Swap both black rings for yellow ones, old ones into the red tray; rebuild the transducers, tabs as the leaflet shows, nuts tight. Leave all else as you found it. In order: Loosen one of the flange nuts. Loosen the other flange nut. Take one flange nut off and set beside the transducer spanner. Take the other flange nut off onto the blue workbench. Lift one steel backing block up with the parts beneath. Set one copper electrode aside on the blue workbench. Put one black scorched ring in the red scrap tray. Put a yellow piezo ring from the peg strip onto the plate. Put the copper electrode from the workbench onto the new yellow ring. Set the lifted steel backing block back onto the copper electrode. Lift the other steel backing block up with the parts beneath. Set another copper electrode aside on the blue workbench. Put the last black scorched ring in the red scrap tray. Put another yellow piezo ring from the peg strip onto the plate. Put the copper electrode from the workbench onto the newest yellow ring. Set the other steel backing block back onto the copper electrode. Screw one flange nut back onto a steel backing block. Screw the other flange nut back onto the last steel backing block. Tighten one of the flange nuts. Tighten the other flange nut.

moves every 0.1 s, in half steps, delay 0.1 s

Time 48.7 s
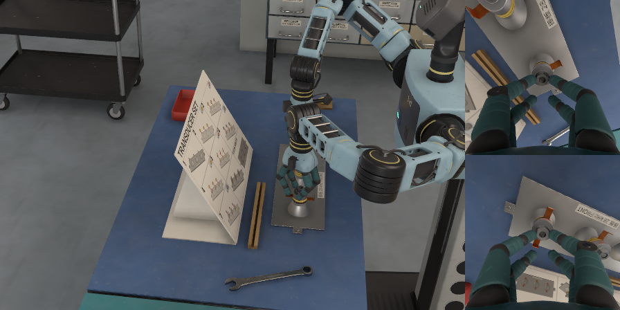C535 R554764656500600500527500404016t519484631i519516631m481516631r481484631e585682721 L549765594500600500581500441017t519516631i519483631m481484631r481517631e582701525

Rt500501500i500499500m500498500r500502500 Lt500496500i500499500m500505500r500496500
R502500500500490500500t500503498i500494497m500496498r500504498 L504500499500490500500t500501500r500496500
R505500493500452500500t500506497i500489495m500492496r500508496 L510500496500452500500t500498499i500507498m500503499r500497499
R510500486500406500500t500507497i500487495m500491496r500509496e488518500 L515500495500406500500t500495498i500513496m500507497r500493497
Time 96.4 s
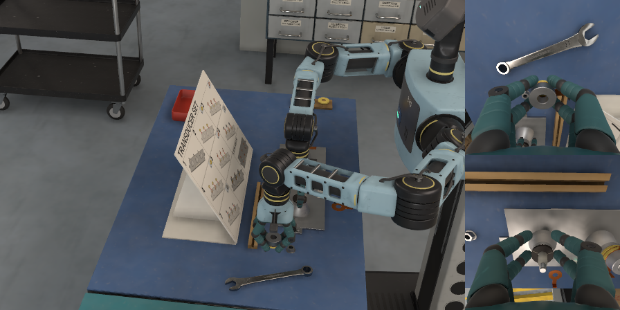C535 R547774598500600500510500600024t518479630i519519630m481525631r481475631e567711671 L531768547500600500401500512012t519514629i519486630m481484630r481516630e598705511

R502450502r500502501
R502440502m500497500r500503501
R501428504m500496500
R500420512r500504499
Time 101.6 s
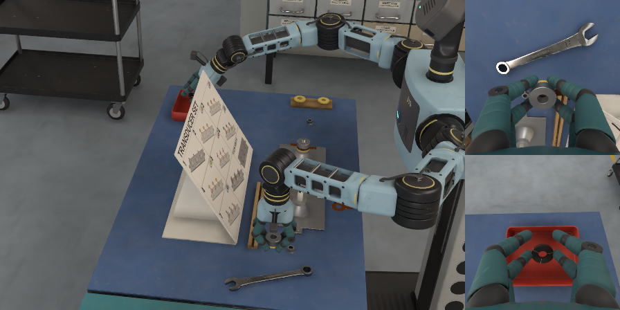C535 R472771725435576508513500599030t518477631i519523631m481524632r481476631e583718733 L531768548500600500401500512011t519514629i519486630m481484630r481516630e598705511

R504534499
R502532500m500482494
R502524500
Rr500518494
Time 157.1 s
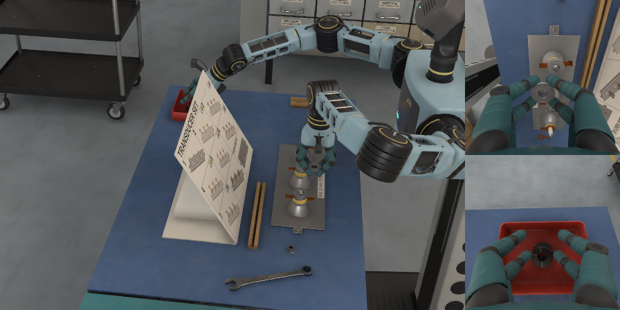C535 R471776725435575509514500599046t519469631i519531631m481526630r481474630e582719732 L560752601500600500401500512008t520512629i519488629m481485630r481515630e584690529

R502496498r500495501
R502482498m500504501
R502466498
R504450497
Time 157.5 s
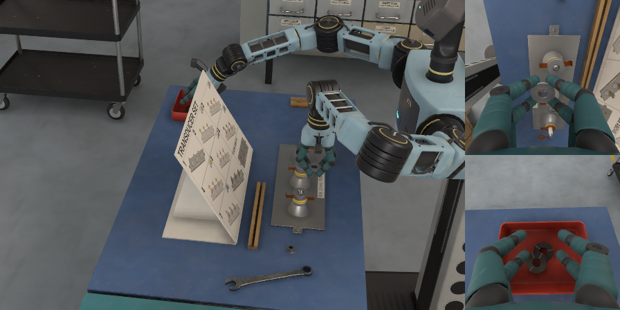C535 R471776725435575509514500599046t519469631i519531631m481530631r481470631e582719732 L560752601500600500401500512008t520512629i519488629m481485630r481515630e584690529

R506440499
R512432500500498498500
R529432501501498494500
R568444507500500486500
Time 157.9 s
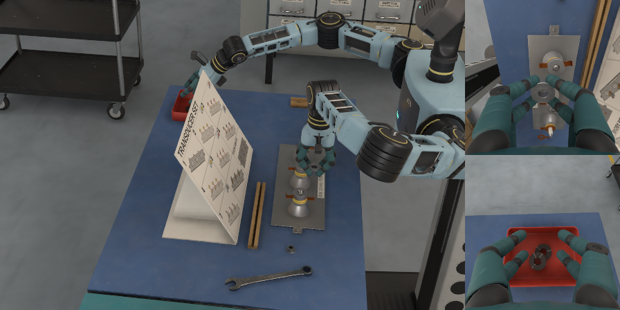C535 R472768725435575509513500599046t519469631i519531631m481531631r481469631e583716733 L560752601500600500401500512008t520512629i519488629m481485630r481515630e584690529

R611464512498500478500
R649486516495500472500e587476571
R667498519495500468500e599484571
R675508518495500466500e602496564
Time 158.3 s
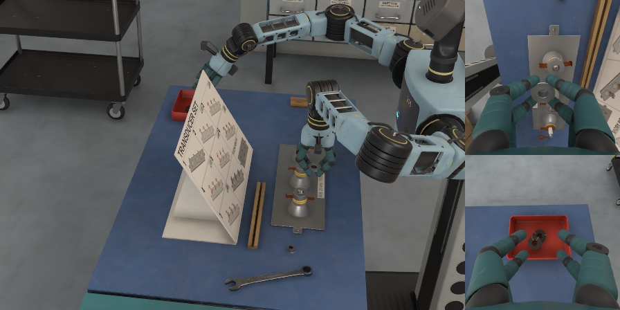C535 R484761726441580508513499599046t519469631i519531631m481531631r481469631e592712741 L560752601500600500401500512008t520512629i519488629m481485630r481515630e584690529

R677512518494500464500
R677512518496500462500
R677510518496500462500
R677510518496500462500
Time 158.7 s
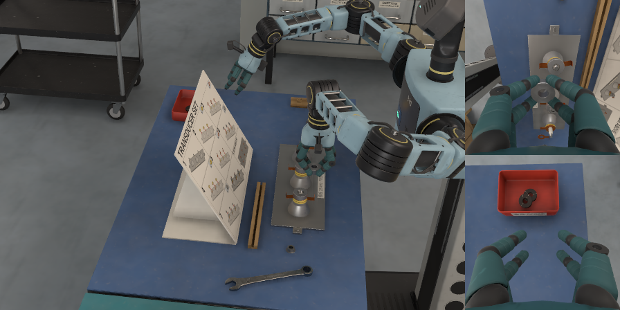C535 R511763729454589506513500599046t519469631i519531631m481531631r481469631e608712751 L560752601500600500401500512008t520512629i519488629m481485630r481515630e583690529

R677512518494500462500
R677512520494500462500
R677512520494500462500
R676512520496500462500e609534500
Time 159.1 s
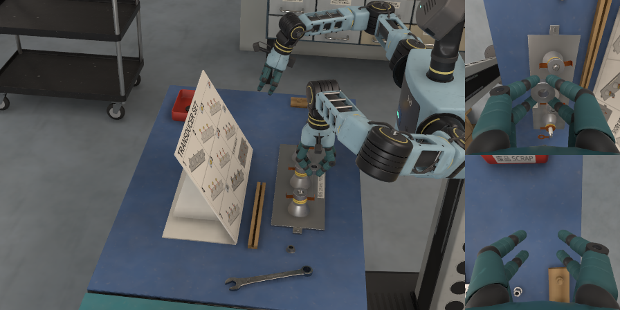C535 R537765732471596504513500599046t519469631i519531631m481531631r481469631e626716756 L560752601500600500401500512008t520512629i519488629m481485630r481515630e583690529

R675514518496500462500
R665520516496500464500
R650530514497500468500
R615540510496500474500
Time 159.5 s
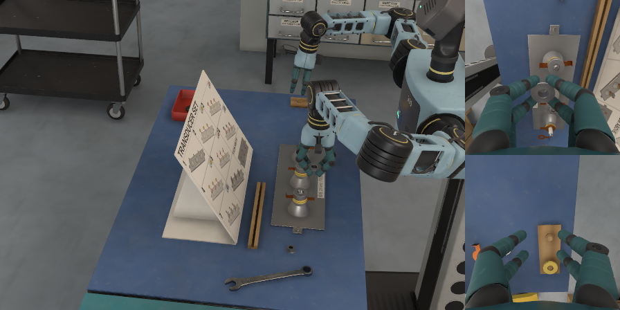C535 R564767735488599502513500599046t519469631i519531631m481531631r481469631e644721755 L560752601500600500401500512008t520512629i519488629m481485630r481515630e583690529

R578548505497500482500e550514486
R543538503e527508492
R520524501e512506496
hold
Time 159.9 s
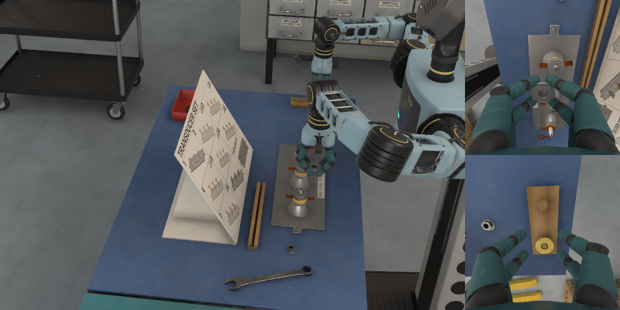C535 R578773737498600500513500599046t519469631i519531631m481531631r481469631e654723753 L560752601500600500401500512008t520512629i519488629m481485630r481515630e583690529

hold
hold
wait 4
R498506500500500498500
R496514503
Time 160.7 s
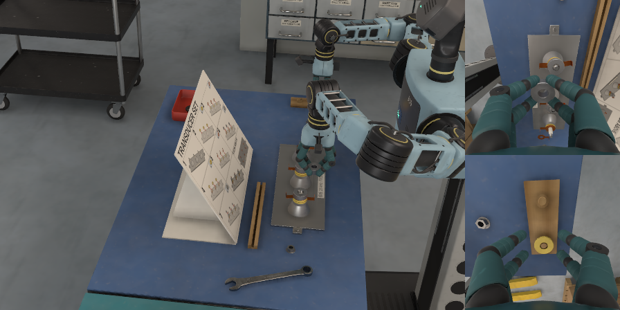C535 R579775737499600500513500599046t519469631i519531631m481531631r481469631e654724753 L560752601500600500401500512008t520512629i519488629m481485630r481515630e583690529

R497522505
R498524502
R500524500
R502520500
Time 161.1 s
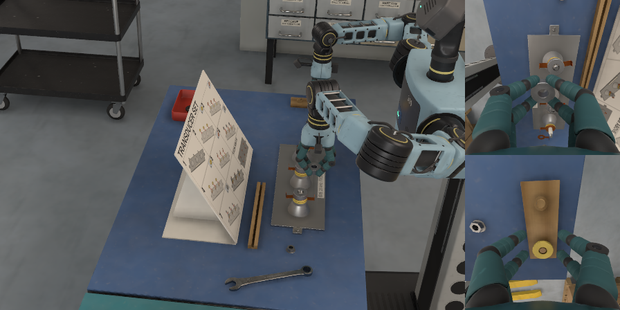C535 R578778738500600500513500599046t519469631i519531631m481531631r481469631e653723753 L560752601500600500401500512008t520512629i519488629m481485630r481515630e583690529

R502514498
hold
hold
hold
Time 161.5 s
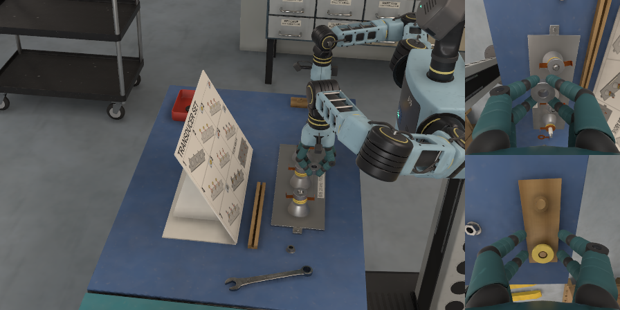C535 R578780737500600500513500599046t519469631i519531631m481531631r481469631e653723753 L560752601500600500401500512008t520512629i519488629m481485630r481515630e583690529

hold
Rt500505500i500495500m500495500r500504500
R502498500
Rt500505500i500495500m500495500r500504500
Rt500505500i500495500m500495500r500504500
Rm500496500r500504500
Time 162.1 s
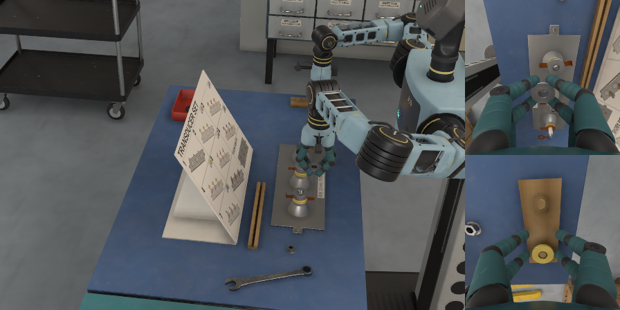C535 R578780738500600500513500599038t519473631i519527631m481527631r481472631e653723753 L560752601500600500401500512008t520512629i519488629m481485630r481515630e583690529

Rt500501500i500499500m500499500r500501500
Rt500502499i500495499m500495499r500505499
Rt500505498i500491497m500490497r500510497
Rr500510498
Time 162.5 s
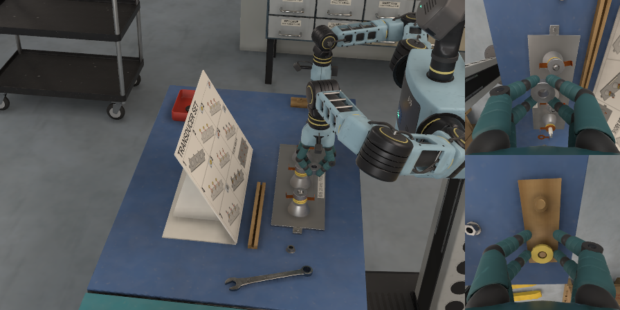C535 R578780738500600500513500599029t519477631i519522631m481525631r481474631e653723753 L560752601500600500401500512008t520512629i519488629m481485630r481515630e583690529

Rt500505499i500493498m500489497r500510498
Rr500510498
Rt500496502i500507503m500499501r500503501
hold
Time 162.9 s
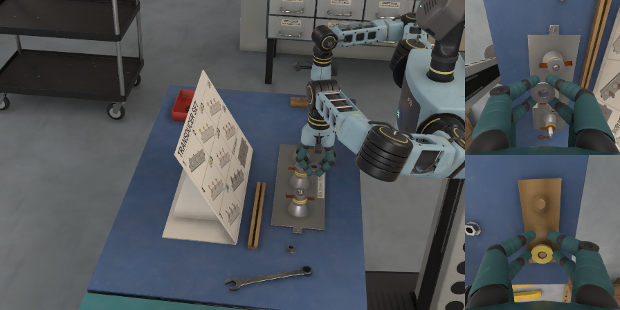C535 R578780738500600500513500599016t519483629i519515628m481524631r481475631e653723753 L560752601500600500401500512008t520512629i519488629m481485630r481515630e583690529

Rr500504500
R502490498m500497500
R502474498t500499500i500502500r500505499
R499446494m500496499
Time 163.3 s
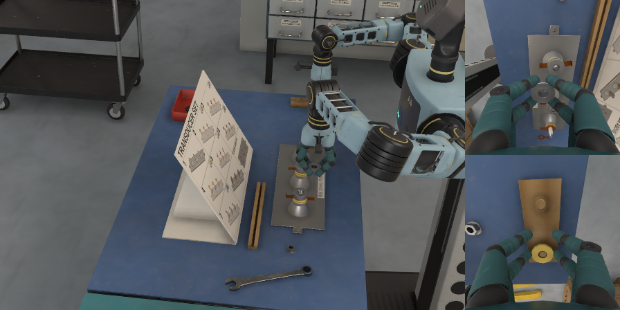C535 R578780737500600500513500599029t519478631i519522631m481526632r481475632e653723753 L560752601500600500401500512008t520512629i519488629m481485630r481515630e583690529

R498412486m500495499r500506499e487502504
R490390461e463496510
R480384426m500494498e432484515
R467404388r500506499e402472518
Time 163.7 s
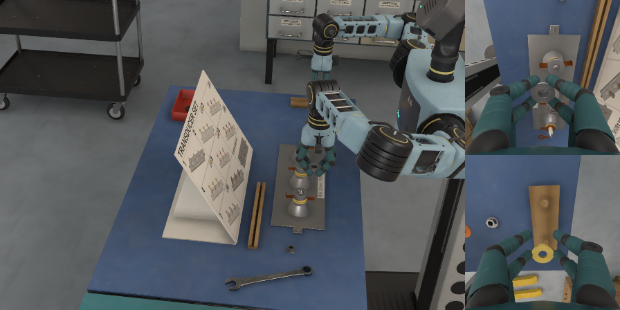C535 R577767735500600500513500599030t519477631i519523631m481526632r481475632e652723753 L560752601500600500401500512008t520512629i519488629m481485630r481515630e583690529

R458438355m500493498
R453468335r500507498
R451488324m500493498
R452496319
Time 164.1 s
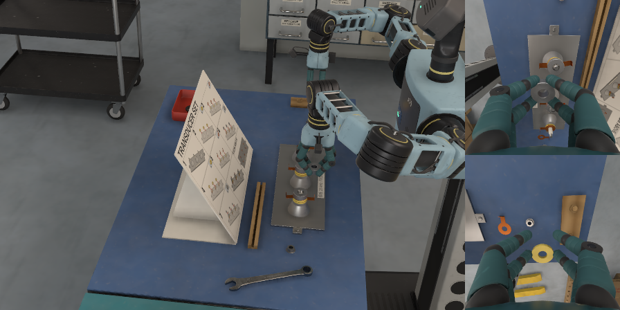C535 R571758714500600501513499599030t519477631i519523631m481525631r481475632e636718756 L560752601500600500401500512008t520512629i519488629m481485630r481515630e583690529

R452500317m500492498r500507498e324438454
R452500317
R452500317m500492498r500508498
R453504323
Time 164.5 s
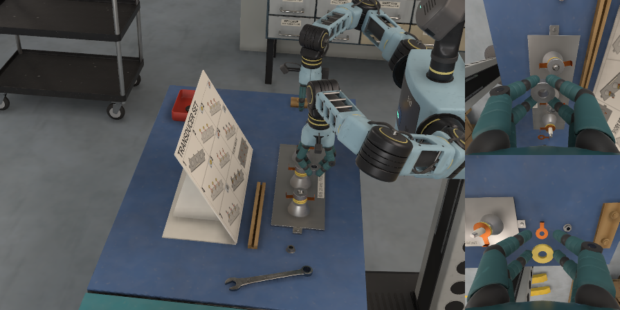C535 R563757688501600501513498599030t519477631i519523631m481525631r481475631e609709751 L560752601500600500401500512008t520512629i519488629m481485630r481515630e583690529

R456508331m500491498
R464520356r500509498
R474532393e422494418
R485534432m500490498
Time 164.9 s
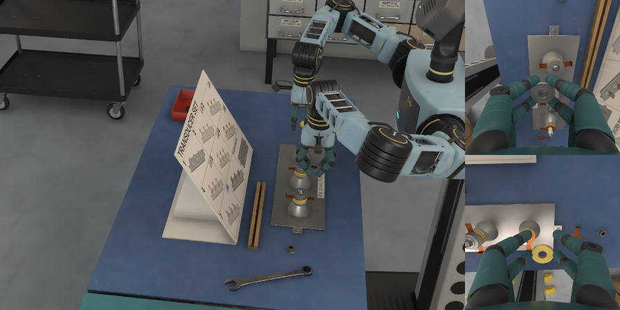C535 R556759664501600501513498599030t519477631i519523631m481525631r481476631e587703735 L560752601500600500401500512008t520512629i519488629m481485630r481515630e583690529

Rr500509497
R497514484r500510497
R501504494
R502502498498498500500m500489497
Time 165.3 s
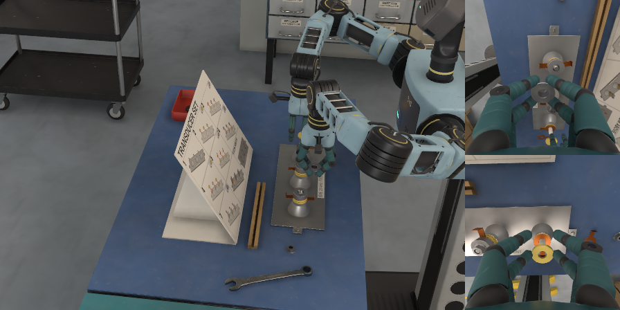C535 R554763657501600501513499599030t519477631i519523631m481524631r481476631e581703729 L560752601500600500401500512008t520512629i519488629m481485630r481515630e583690529

hold
Rr500510497
Rr500511497
hold
Rm500488497
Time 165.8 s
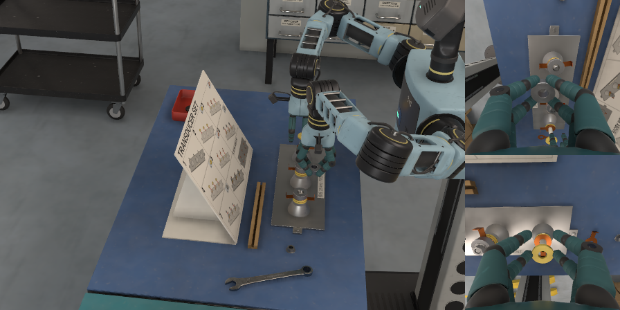C535 R554763657501600500512500599030t519477631i519523631m481524631r481476631e581703729 L560752601500600500401500512008t520512629i519488629m481485630r481515630e583690529

hold
hold
Rr500512497
Rm500487497
hold
R502498502
hold
Rm500487496r500513497
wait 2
R500502502m500487496
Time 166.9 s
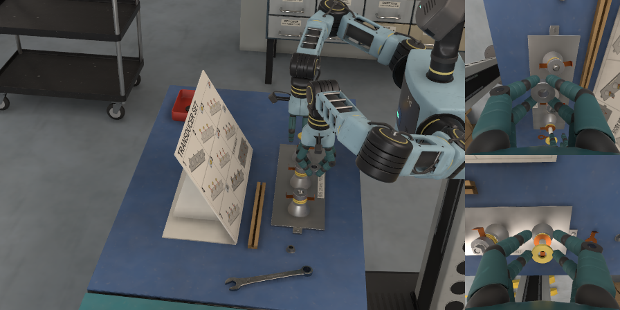C535 R554763657501600500512500599030t519477631i519523631m481524631r481476631e581703729 L560752601500600500401500512008t520512629i519488629m481485630r481515630e583690529

R500506502r500514496
R502516502m500487496
R502526500
R502532500m500486496r500515496
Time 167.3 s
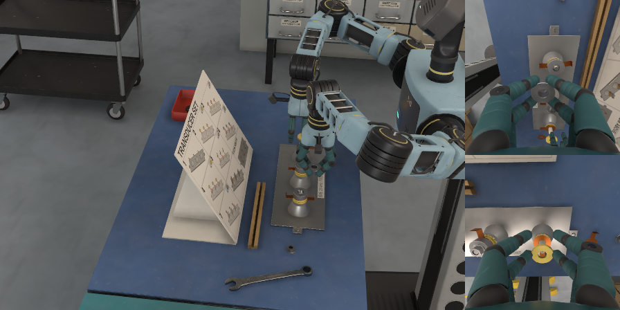C535 R554764658501600500512500599030t519477631i519523631m481524631r481476631e581704729 L560752601500600500401500512008t520512629i519488629m481485630r481515630e583690529

R502536500
R502534500
R502532502
R502522500
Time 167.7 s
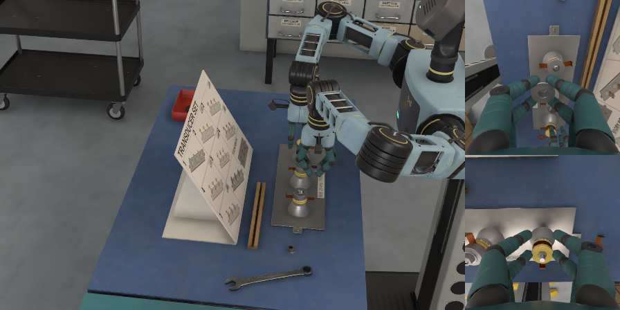C535 R554770658501600500512500599030t519477631i519523631m481524631r481476631e580706729 L560752601500600500401500512008t520512629i519488629m481485630r481515630e583690529

Rr500516496
Rr500516495
R502502500m500486495
hold
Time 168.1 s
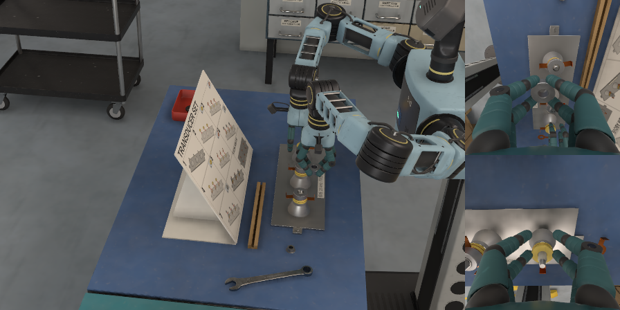C535 R554772658501600500512500599030t519477631i519523631m481524631r481476631e580707729 L560752601500600500401500512008t520512629i519488629m481485630r481515630e583690529

R502500502r500516495
Rt500494500i500506500m500491496r500510496
Rt500492500i500508500m500495497r500507497
Rm500496498r500505497
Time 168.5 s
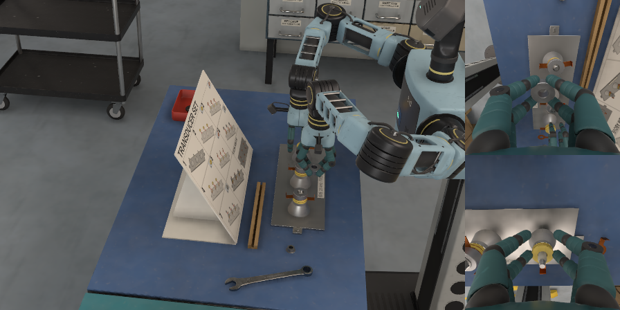C535 R554772658501600500512500599036t519474631i519526631m481524630r481476631e580707729 L560752601500600500401500512008t520512629i519488629m481485630r481515630e583690529

Rm500497499r500504498
Rm500498499r500503498
Rm500499499r500502499
Rm500500499r500502499
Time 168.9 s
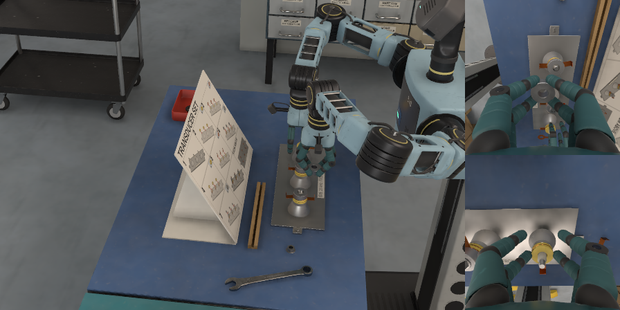C535 R554772658501600500512500599046t519469631i519531631m481525630r481475630e580707729 L560752601500600500401500512008t520512629i519488629m481485630r481515630e583690529

Rm500501500r500501500
Rm500502501r500499500
Rm500503501
R502496500m500504501r500498501
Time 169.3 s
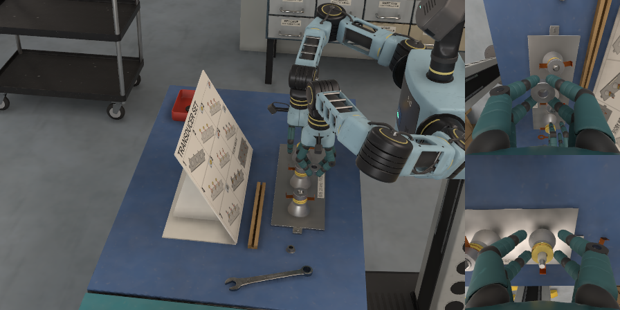C535 R554772658501600500512500599046t519469631i519531631m481527630r481474630e580707729 L560752601500600500401500512008t520512629i519488629m481485630r481515630e583690529

R502484500m500504501r500497501
R502466500500502500500r500496501
R503442506498508500500
R504426513494520501500
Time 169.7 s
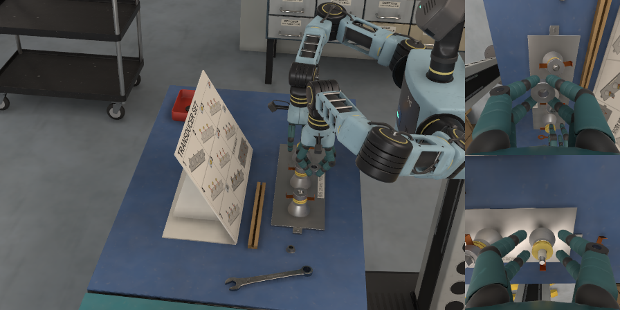C535 R554770658501600500513500599046t519469631i519531631m481530631r481471631e580707729 L560752601500600500401500512008t520512629i519488629m481485630r481515630e583690529

R510426537482550499500
R516440560469582497500r500499500e587498585
R521462578458606491500
R524480587453620485500
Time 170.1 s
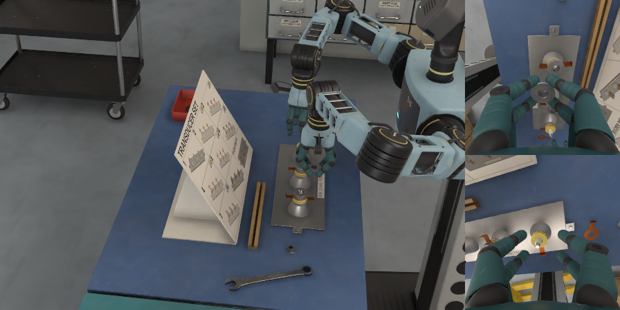C535 R555759665499599487545512588046t519469631i519531631m481531631r481469631e591705740 L560752601500600500401500512008t520512629i519488629m481485630r481515630e583690529

R525492591449624476500
R525498591448624468500
R523506591447620458500
R522520588448614454500
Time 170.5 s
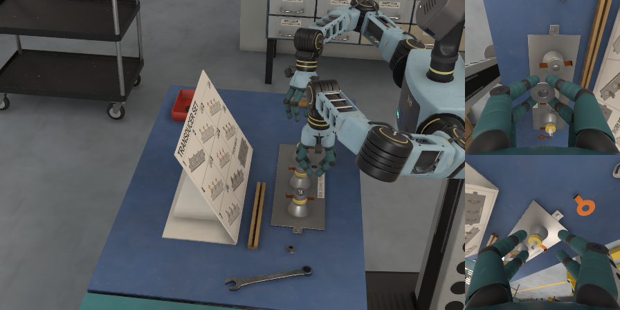C535 R558758676496594465586521546046t519469631i519531631m481531631r481469631e609710751 L560752601500600500401500512008t520512629i519488629m481485630r481515630e583690529

R519552576454596457500
R516582558464574463500
R510590537478546475500
R507582519
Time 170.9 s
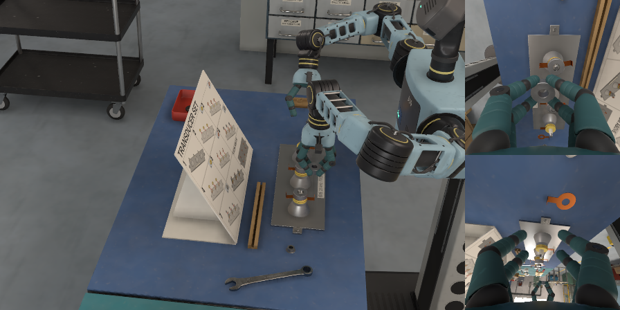C535 R561765687493583445600505495046t519469631i519531631m481531631r481469631e629717756 L560752601500600500401500512008t520512629i519488629m481485630r481515630e583690529

R504554510
hold
R504512499
R504502497500500500500
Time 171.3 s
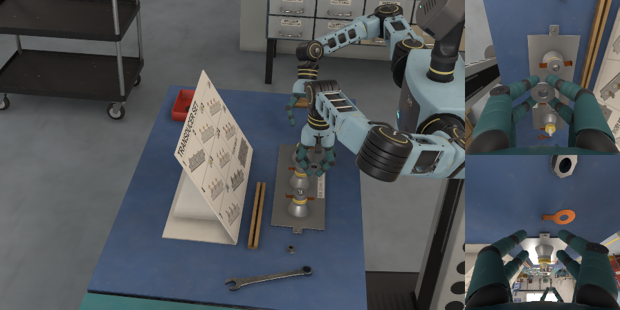C535 R561774689493582443599500488046t519469631i519531631m481531631r481469631e632718756 L560752601500600500401500512008t520512629i519488629m481485630r481515630e583690529

hold
hold
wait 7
R500508498500504500500t500512500i500488500m500488500r500512500
R497516496500508500500
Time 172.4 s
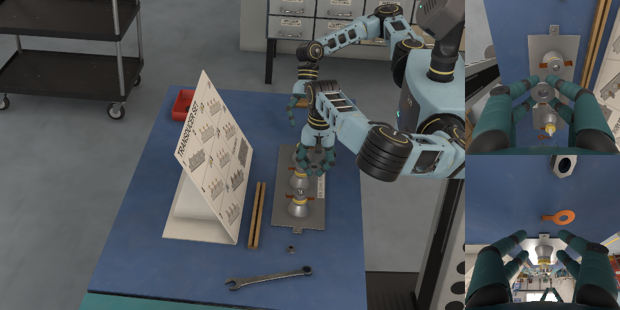C535 R562774689493582443599500488045t519469631i519531631m481531631r481469631e632718756 L560752601500600500401500512008t520512629i519488629m481485630r481515630e583690529

R498524498500508500500t500512500i500488500m500488500r500512500
R498526498500506500500t500502499i500497499m500497499r500502499
R500524500t500506498i500491497m500491497r500508497
R502522498t500504500i500495500m500495500r500504500
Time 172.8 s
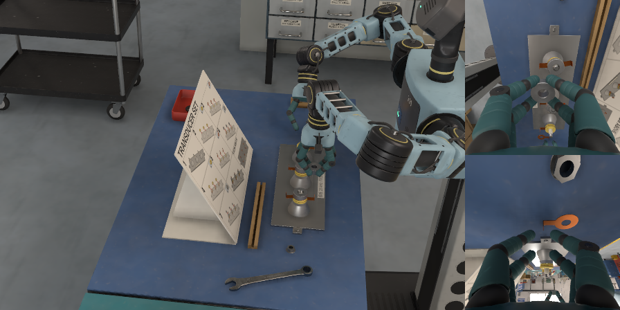C535 R561778688491582443599500484022t519481631i519519631m481519631r481481631e632718756 L560752601500600500401500512008t520512629i519488629m481485630r481515630e583690529

R502516500t500503501i500497501m500497501r500503501
Rt500501501i500499501m500499501r500501501
Rt500502499i500496499m500496499r500503499
Rt500508497i500488496m500488496r500511496
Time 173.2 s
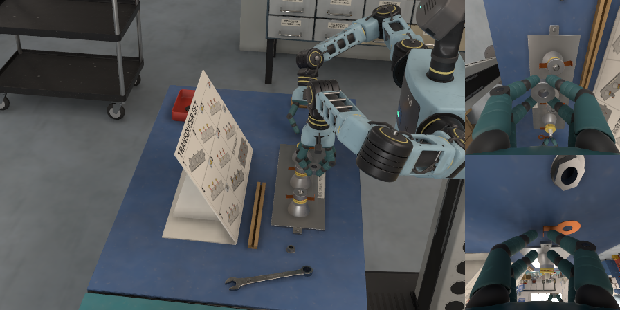C535 R561780688491582443599500484013t519485631i519515631m481514631r481485631e631718756 L560752601500600500401500512008t520512629i519488629m481485630r481515630e583690529

Rt500511496i500483493m500484493r500516494
Rt500508497i500488495m500488495r500512495
R502498498t500494502i500508503m500508503r500493503
Rt500494503i500507504m500502504r500498504
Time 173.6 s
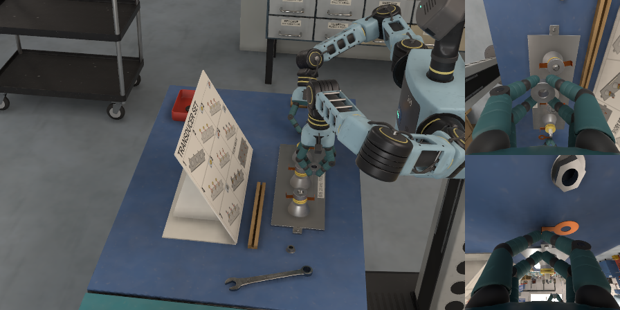C535 R561780689491582443599500484000t519492629i519505628m481506628r481493628e631718756 L560752601500600500401500512008t520512629i519488629m481485630r481515630e583690529

R504498497i500506503m500501503
Rt500498501m500498501r500502501
Rm500495500r500505500
R504500499t500503499i500497499m500497498r500504498
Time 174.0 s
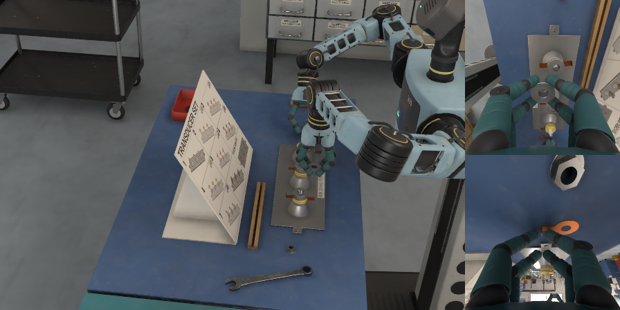C535 R561780688491582443599500484009t519486631i519511631m481508631r481491631e631718756 L560752601500600500401500512008t520512629i519488629m481485630r481515630e583690529

Rt500508497i500490496m500490495r500510495
Rt500512495i500483492m500484491r500517491
Rt500511495i500484492m500482490r500518490
R502498498m500483491r500517491
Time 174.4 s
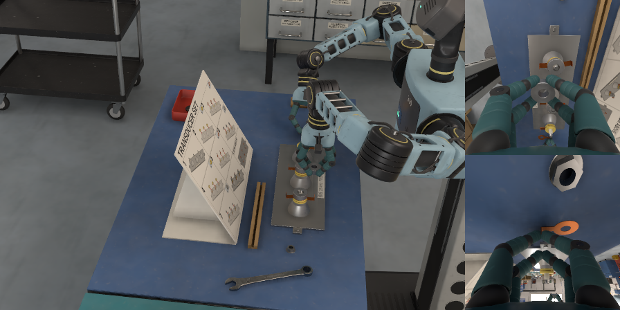C535 R561780688491582443599500484000t519492629i519505628m481505630r481494630e632718756 L560752601500600500401500512008t520512629i519488629m481485630r481515630e583690529

hold
R502496498
R502486498
R502472498
R501448496
R501428492
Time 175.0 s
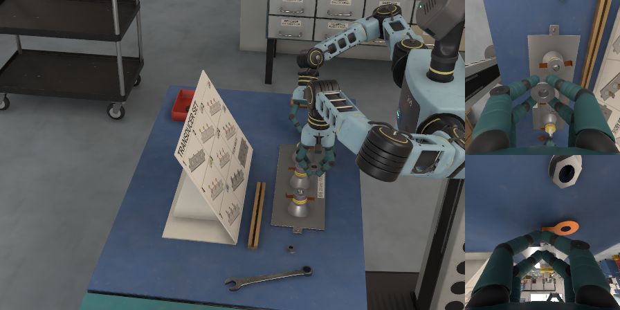C535 R561779688491582443599500484000t519492629i519504628m481505630r481494630e632718756 L560752601500600500401500512008t520512629i519488629m481485630r481515630e583690529

R494408477
R487398458500498500500
R476408427500494500500
R468428402500492500500e398476486 Le500500500
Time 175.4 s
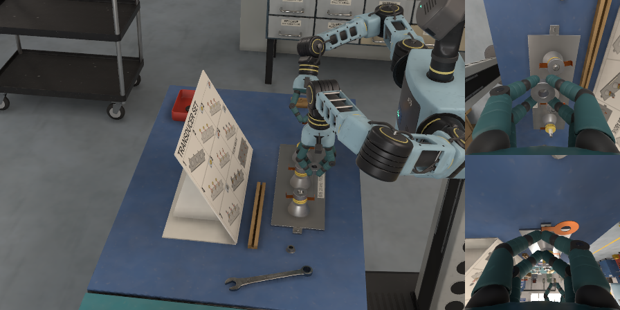C535 R560765685491582444599500484000t519492629i519504628m481505630r481494630e629717756 L560752601500600500401500512008t520512629i519488629m481485630r481515630e583690529

R461456383500492500500e378472475
R457478375500492500500e373468466
R461492385498494500500
R467500398498494500500
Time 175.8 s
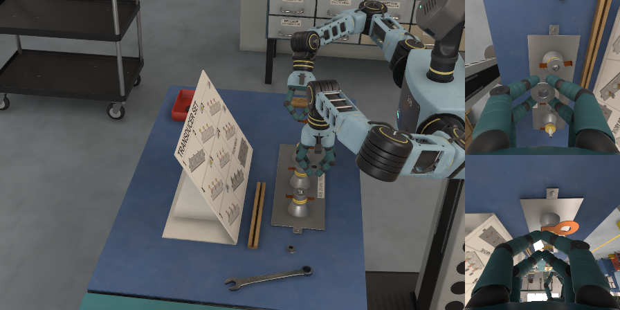C535 R554758671493582444599500488000t519492629i519504628m481505630r481494630e615714753 L560752601500600500401500512008t520512629i519488629m481485630r481515630e583690529

R475504421
R482508442
R492508463
hold
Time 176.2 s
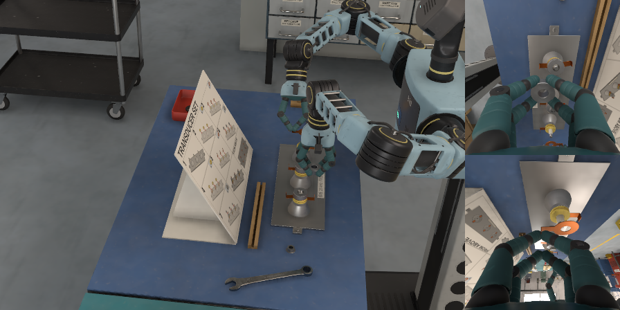C535 R550758657495582443600499491000t519492629i519504628m481505630r481494630e601711747 L560752601500600500401500512008t520512629i519488629m481485630r481515630e583690529

R501502492
hold
hold
hold
hold
